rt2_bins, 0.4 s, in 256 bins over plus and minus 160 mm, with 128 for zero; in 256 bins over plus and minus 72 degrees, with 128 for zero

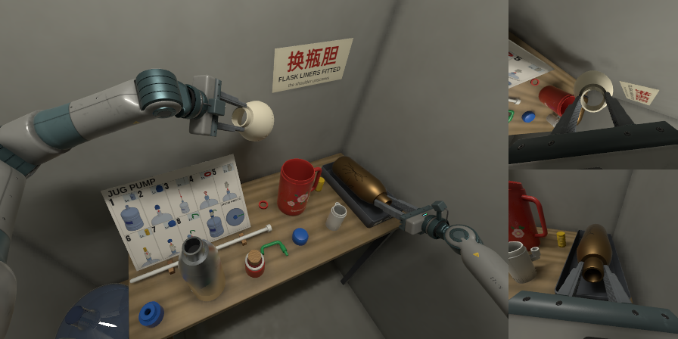R 688 -431 87, 80 41 -44, 45 -89 0, 46. L 670 111 433, 69 -44 -58, 62 -4 78, 56. Base. Camera 136 8 765, 70 8 -71, 12 -99 0

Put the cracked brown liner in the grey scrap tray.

0 127 128 116 126 130 128 123 128 128 128 128 128 128 162 128 128 128
